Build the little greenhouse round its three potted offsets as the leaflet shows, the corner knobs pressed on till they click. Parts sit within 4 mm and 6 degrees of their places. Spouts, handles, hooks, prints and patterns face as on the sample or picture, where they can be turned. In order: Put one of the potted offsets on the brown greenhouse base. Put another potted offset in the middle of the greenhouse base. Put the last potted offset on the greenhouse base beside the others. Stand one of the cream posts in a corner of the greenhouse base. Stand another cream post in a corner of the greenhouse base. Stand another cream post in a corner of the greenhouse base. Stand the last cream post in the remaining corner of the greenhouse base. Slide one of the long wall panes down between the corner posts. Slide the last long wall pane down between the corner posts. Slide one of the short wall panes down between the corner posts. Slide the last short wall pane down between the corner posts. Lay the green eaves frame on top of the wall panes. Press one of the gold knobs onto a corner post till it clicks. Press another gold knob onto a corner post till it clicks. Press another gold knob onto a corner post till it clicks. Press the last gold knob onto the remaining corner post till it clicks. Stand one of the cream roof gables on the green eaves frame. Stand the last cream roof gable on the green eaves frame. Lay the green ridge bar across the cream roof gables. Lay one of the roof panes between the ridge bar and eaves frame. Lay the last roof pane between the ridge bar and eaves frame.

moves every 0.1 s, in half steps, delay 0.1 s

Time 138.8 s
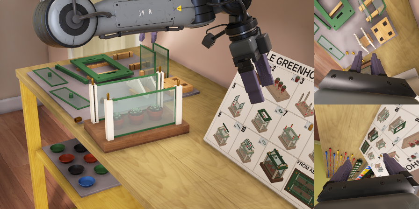C525 R557611502535592485539500592094e458562470 L492624640494599509598507480028e406560622

L499516611498438495500
L495526614496440494500
L493536609495446491500
L491544588498458490500
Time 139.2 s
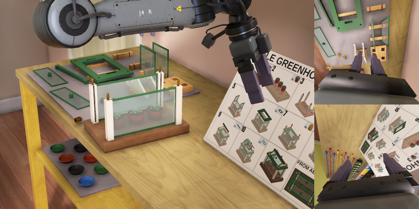C525 R557611502535592485539500592094e458562470 L490627664494600503596505527028e419564611

L494548563499470493500
L500546535500480496500
L506540511502490496500
L503524499
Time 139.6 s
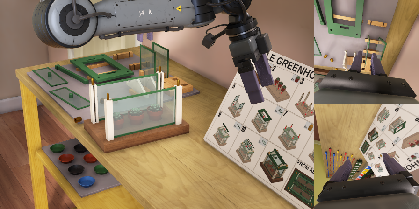C525 R557611502535592485539500592094e458562470 L489637679499600499586501551028e432566610

hold
hold
L502500501500500500500
hold
hold
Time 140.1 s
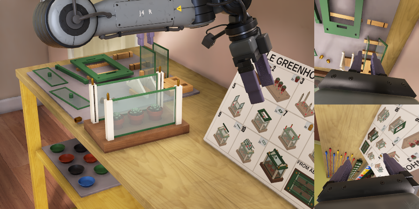C525 R557611502535592485539500592094e458562470 L489640679500600500586500552028e433566610

hold
L504518495
L506536492
L507544490
L507542490
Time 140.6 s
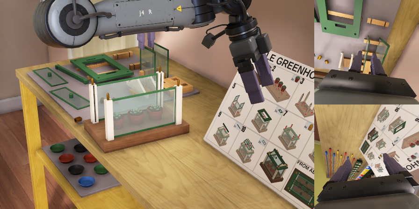C525 R557611502535592485539500592094e458562470 L490644678500600500586500552028e433566611

L506538492
L503534493
L502520495
hold
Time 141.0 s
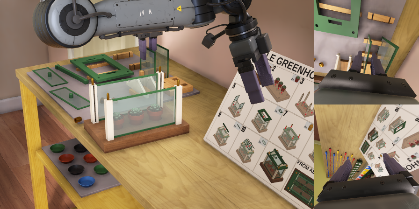C525 R557611502535592485539500592094e458562470 L491653676500600500586500552028e435566612

hold
L500500500500500500472
hold
hold
hold
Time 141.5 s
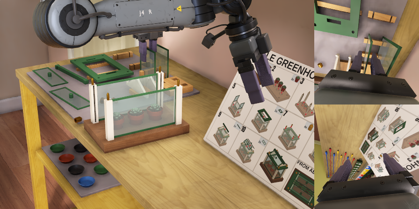C525 R557611502535592485539500592094e458562470 L491654676500600500586500552028e435566612

hold
hold
hold
hold
L500478500
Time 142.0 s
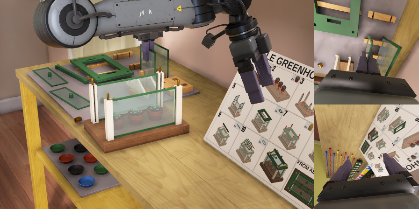C525 R557611502535592485539500592094e458562470 L491654676500600500586500552007e435566612

L500458500
L498450499
L502446495500500500500
L509448475503500499500
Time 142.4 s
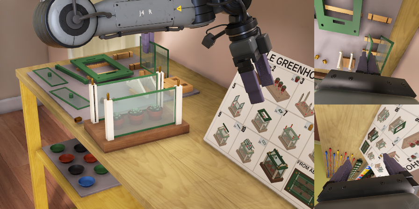C525 R557611502535592485539500592094e458562470 L491645675500600500586500552007e433566611

L514450454506500501500
L524452427509502500500
L531452406512502499500
L532452394512502499500
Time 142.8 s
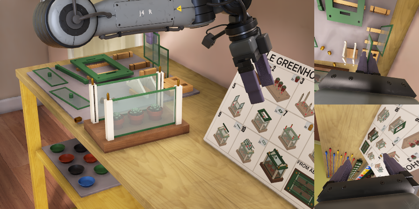C525 R557611502535592485539500592094e458562470 L496633663501600506586496551007e423565610

L529454390512504499500
L531456387510504498500
L527458385508504497500e533486633
L525458386505504498500e564492607
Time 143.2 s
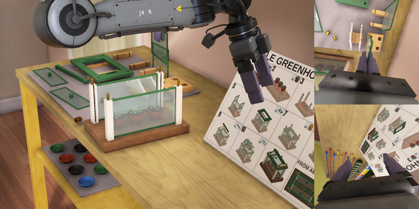C525 R557611502535592485539500592094e458562470 L502623637502599515587490548007e411561633

L519458388500504500500e574500564
L518458386493504501500
L520458382488502503500
L518462387483502503500
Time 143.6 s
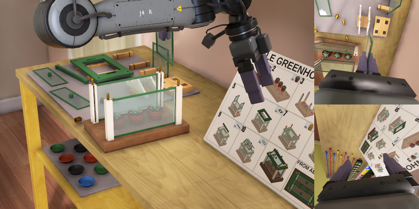C525 R557611502535592485539500592094e458562470 L505614612503599514589491546007e426560650

L513470398481502503500
L506488424484502502500
L505506450488500501500
L502520475493500501500
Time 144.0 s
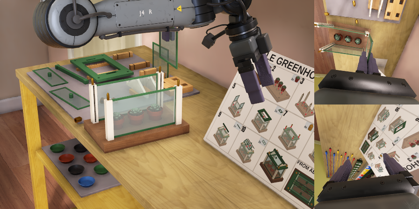C525 R557611502535592485539500592094e458562470 L507609592501600502589499545007e432564639

L501526492
L500518500
hold
hold
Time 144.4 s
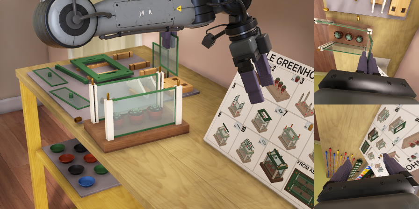C525 R557611502535592485539500592094e458562470 L508613590500600500589500545007e430565634

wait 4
L500504500
L502508501500504500500
L502510501
L500510500
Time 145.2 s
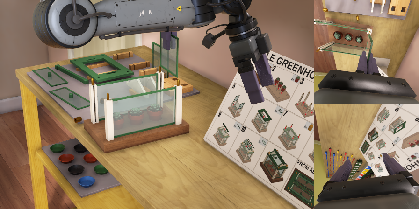C525 R557611502535592485539500592094e458562470 L508615590500600500590500544007e430565633

L500510500
L500510500
L500510500
L500510500
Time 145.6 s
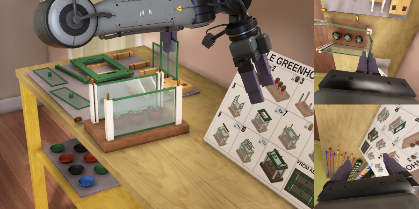C525 R557611502535592485539500592094e458562470 L508617590500600500590500543007e429565632

L500510500
L500510500
L500510500
L500512500
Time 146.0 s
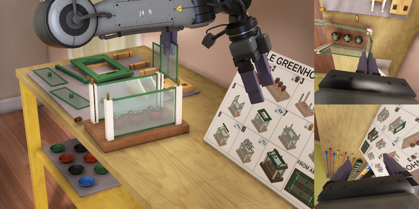C525 R557611502535592485539500592094e458562470 L508619590500600500590500543007e429565631

L500512500
L500510500
L500508500
hold
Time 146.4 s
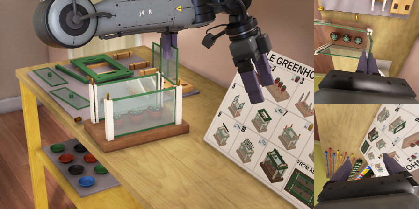C525 R557611502535592485539500592094e458562470 L508622590500600500590500543007e428565630

hold
hold
L500518500
L500538500
L498550499
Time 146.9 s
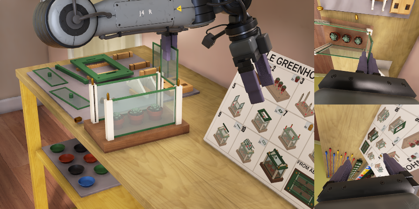C525 R557611502535592485539500592094e458562470 L508624590500600500590500543007e428565629

L500554500
L500554500
L498554499
L498552499
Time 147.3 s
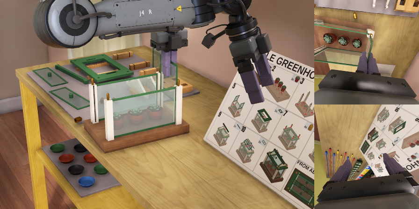C525 R557611502535592485539500592094e458562470 L508636590500600500590500543007e426566623

L500548500
L500536500e504500476
L500524500
L500518500
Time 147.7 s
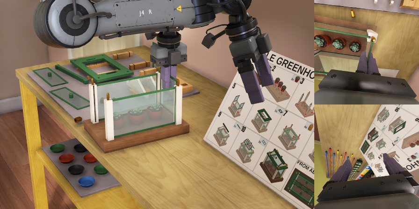C525 R557611502535592485539500592094e458562470 L507646590500600500590500543007e426566617

L499516502
L500510500
hold
hold
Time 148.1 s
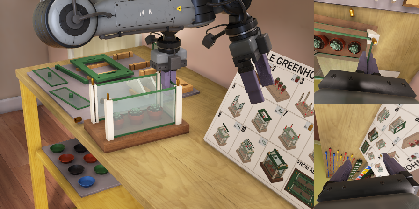C525 R557611502535592485539500592094e458562470 L507649590500600500590500544007e427566616

hold
L498502499500500500515
hold
L500502500
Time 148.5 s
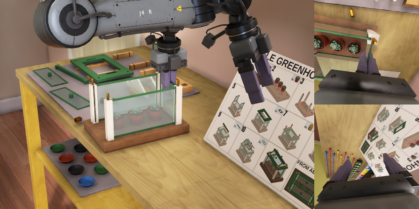C525 R557611502535592485539500592094e458562470 L507649590500600500590500544007e427566616

hold
hold
hold
hold
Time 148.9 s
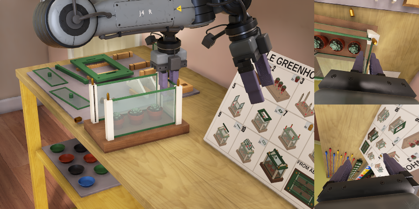C525 R557611502535592485539500592094e458562470 L507649590500600500590500544022e427566616

hold
hold
L500478500
L500456500
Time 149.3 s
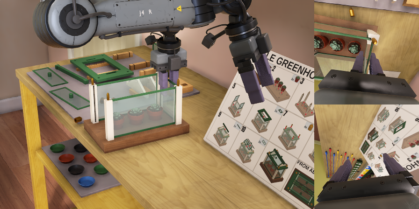C525 R557611502535592485539500592094e458562470 L507649590500600500590500544022e427566616

L499444502
L499440502500500500506
L500440509500498500500
L501446522502496501500
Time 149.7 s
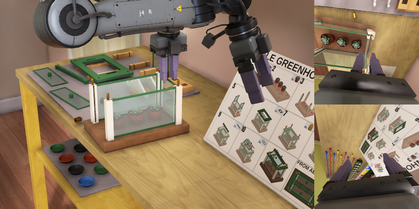C525 R557611502535592485539500592094e458562470 L507636590501600500590500544022e426566622

L501458547503492499500
L500470572503490499500
L497484595503488499500
L497494610503488499500
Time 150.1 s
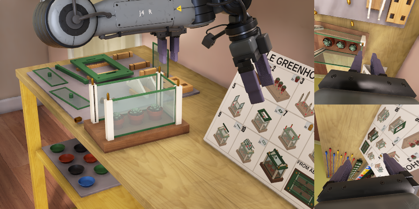C525 R557611502535592485539500592094e458562470 L507627603501600502587498549028e423565628

L496502617503488499500
L496508617503490499500
L494510616502494501500
L492512617500496500500
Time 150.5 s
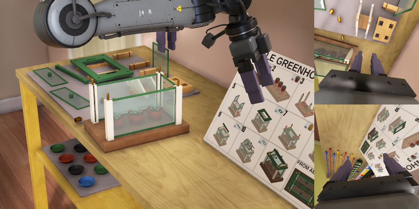C525 R557611502535592485539500592094e458562470 L506628628501600503583497556028e417564622

L492514617
L490514616500502500500
L492514617500504500500
L490514616499504502500
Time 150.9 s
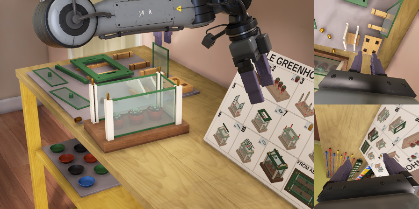C525 R557611502535592485539500592094e458562470 L504631655501600502582498557028e422565612

L489516613499506502500
L489516607499506502500
L489518589500506500500
L491520568500504500500
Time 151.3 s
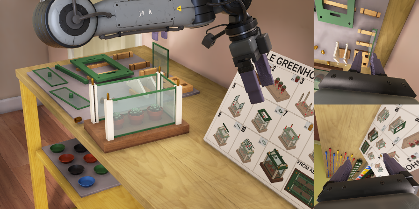C525 R557611502535592485539500592094e458562470 L501635679500600500585500553028e436567615

L496526538
L501528513
L502518501
hold
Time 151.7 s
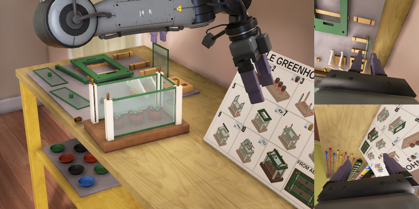C525 R557611502535592485539500592094e458562470 L501640686500600500585500552028e441567620

hold
L500500500500502500500
hold
hold
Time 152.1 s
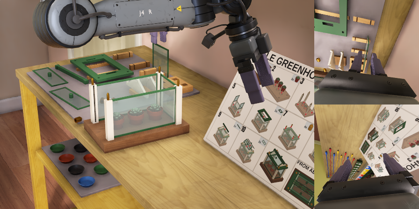C525 R557611502535592485539500592094e458562470 L501640686500600500586500551028e441567620

hold
L502518495e509500495
L502538490
L506544487
L505540489
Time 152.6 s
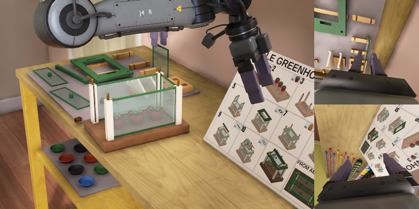C525 R557611502535592485539500592094e458562470 L501645685500600500586500551028e442567620

L506536492
L506534492
L504520495
hold
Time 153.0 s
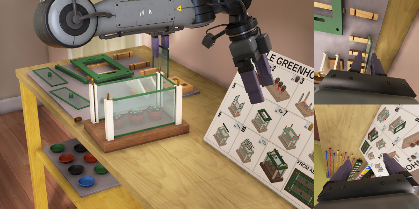C525 R557611502535592485539500592094e458562470 L502653683500600500586500551028e444567621

hold
L497500501500500500472
hold
L500500500
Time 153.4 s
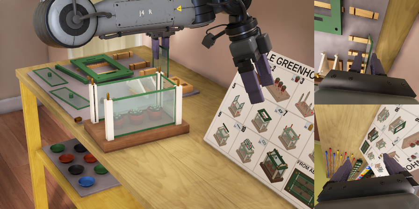C525 R557611502535592485539500592094e458562470 L502654683500600500586500551028e444567621

hold
hold
hold
hold
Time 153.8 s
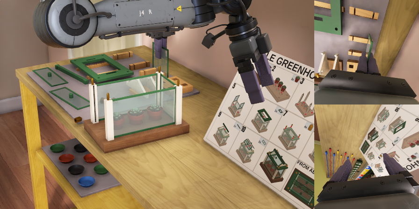C525 R557611502535592485539500592094e458562470 L502654683500600500586500551007e444567621

hold
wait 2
L500480500
L500458500
L499448497500502500500
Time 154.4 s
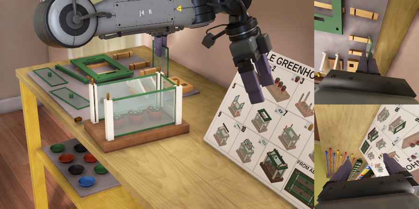C525 R557611502535592485539500592094e458562470 L503651683500600500586500551007e444567621

L499448493499506502500
L493452473498518504500
L487454450499534506500
L478460427498548510500
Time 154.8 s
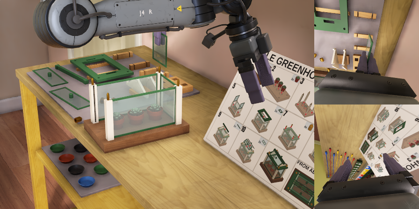C525 R557611502535592485539500592094e458562470 L501639678498600500591501542007e439567618

L474466416500558511500
L473470413500562509500
L473474418500562509500
L475476423501564507500
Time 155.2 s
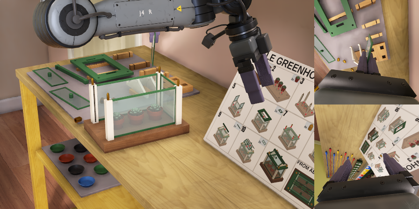C525 R557611502535592485539500592094e458562470 L496631660491600503600509499007e423565616

L476478426502564505500
L477480428502564505500
L479480429503564503500e448478543
L480482432501564503500e454476549
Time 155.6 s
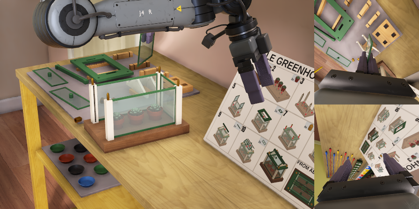C525 R557611502535592485539500592094e458562470 L490626643490599510587514452007e409561621

L477482433501564503500e464478552
L480482432500564500500e472480553
L480482432498564499500
L478484431498564499500
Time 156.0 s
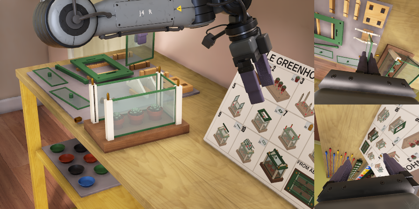C525 R557611502535592485539500592094e458562470 L485622628496599515553515416007e401556634

L477484433497564501500
L478482431497564501500
L478482427496564500500
L475484428495564502500
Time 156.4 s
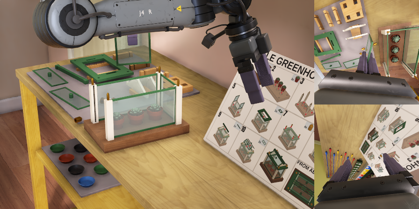C525 R557611502535592485539500592094e458562470 L480618612503599514506514401007e401553647

L474482425494562504500
L472482422494562504500
L468482420494564504500
L465482416495564506500
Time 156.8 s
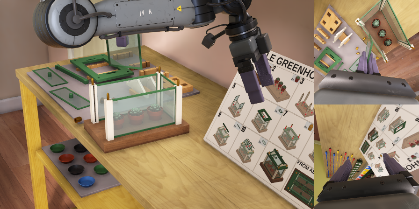C525 R557611502535592485539500592094e458562470 L474614595506599508458510410007e405553650

L463480411494562508500
L458482407494558508500e503518449
L456486412497554507500
L466496430497542507500
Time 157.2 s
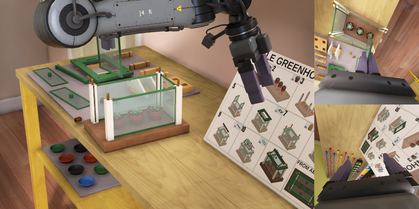C525 R557611502535592485539500592094e458562470 L465610575503600502421503439007e407557641

L475506449498528505500
L485518474498514504500
L496526494
L500518500500500500500
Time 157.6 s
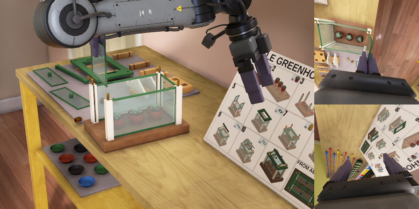C525 R557611502535592485539500592094e458562470 L460612566500600500411500455007e410560635

L500506500
hold
hold
hold
hold
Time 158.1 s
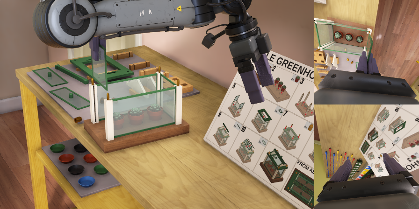C525 R557611502535592485539500592094e458562470 L460614566500600500411500455007e412560636

hold
L500502500
L499506502
L499510502
L500512500
L500512500
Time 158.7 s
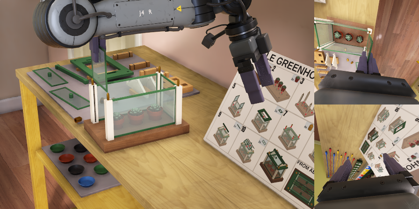C525 R557611502535592485539500592094e458562470 L460615566500600501411500454007e413561637

L500510500
L500510500
L500510500
L500510500
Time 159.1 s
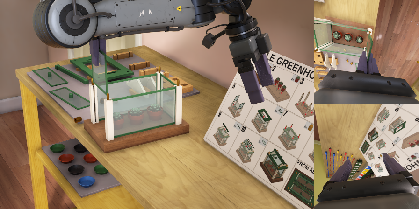C525 R557611502535592485539500592094e458562470 L460618566500600501411500454007e415561638

L500512500
L500512500
L500510500
L500510500
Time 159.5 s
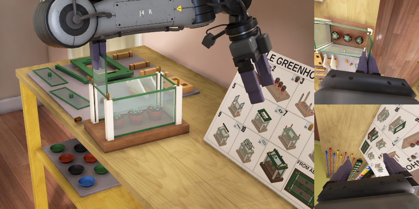C525 R557611502535592485539500592094e458562470 L460621566500600500411500455007e418561640

L500508500
L500504500
hold
hold
L501518498
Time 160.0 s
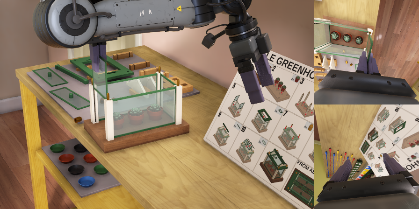C525 R557611502535592485539500592094e458562470 L460622566500600500411500455007e420562641

L501538498
L502548501
L500554500497500501500
L500556500
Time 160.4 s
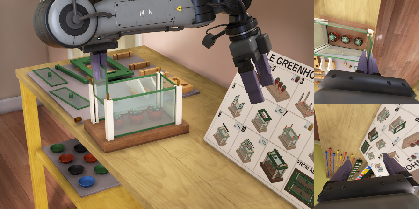C525 R557611502535592485539500592094e458562470 L460629566500600501411501454007e429563644

L500554500
L498552499
L500548500
L500536500
